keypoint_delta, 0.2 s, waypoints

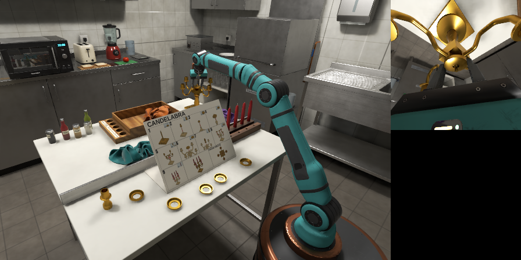R 22 480 1562, -7 91 40, -99 0 -16, 51. Base. Camera 663, 1 47 88, 100 -2 0

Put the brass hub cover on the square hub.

R499500500523500502477500495 B500501500
